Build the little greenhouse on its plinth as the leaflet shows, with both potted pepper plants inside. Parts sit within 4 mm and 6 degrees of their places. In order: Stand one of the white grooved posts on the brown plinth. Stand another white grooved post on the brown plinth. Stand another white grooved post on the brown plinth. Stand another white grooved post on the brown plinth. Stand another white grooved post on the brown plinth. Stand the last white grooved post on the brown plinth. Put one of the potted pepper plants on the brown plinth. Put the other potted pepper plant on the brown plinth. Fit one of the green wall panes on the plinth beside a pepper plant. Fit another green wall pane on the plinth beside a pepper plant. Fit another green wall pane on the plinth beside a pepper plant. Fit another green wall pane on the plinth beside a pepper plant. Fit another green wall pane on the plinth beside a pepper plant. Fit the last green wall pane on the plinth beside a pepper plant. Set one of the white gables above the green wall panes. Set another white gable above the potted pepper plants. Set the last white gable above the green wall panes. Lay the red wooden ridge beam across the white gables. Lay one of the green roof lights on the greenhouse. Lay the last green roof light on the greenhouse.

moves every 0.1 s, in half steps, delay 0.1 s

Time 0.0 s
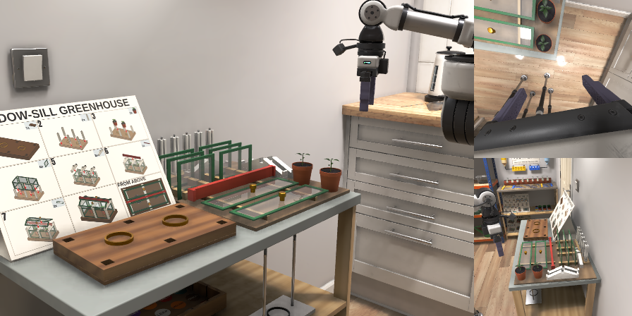C514 R584557592500600500534500594110e665519558

hold
B503502495
B510508483
B520517467
B530525451
B538531438
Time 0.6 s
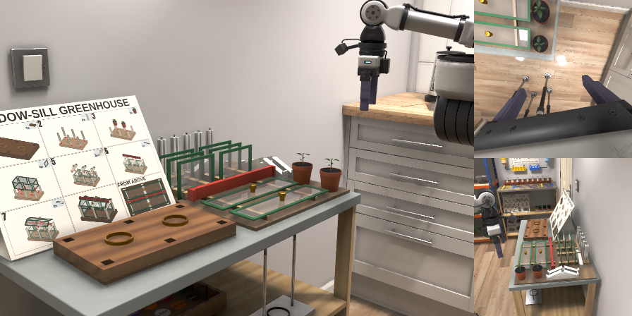C514 R586557594499600500540501592110e665519556

B543534430
B545535427
B543534430
B538531437
B531525449
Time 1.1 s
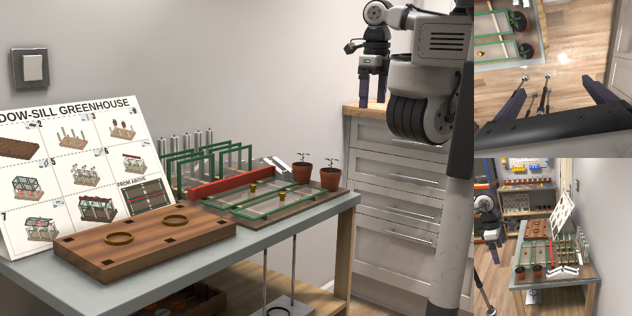C514 R591557603500600500560500580110e659519548

B522518464
B511509481
hold
hold
hold
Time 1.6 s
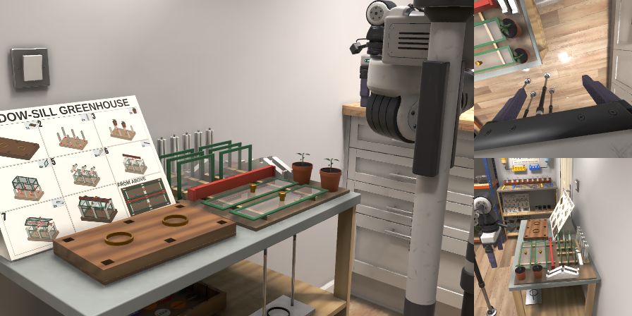C514 R594557606499600500567501574110e656519544

hold
hold
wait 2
E512503
E537508
E566514
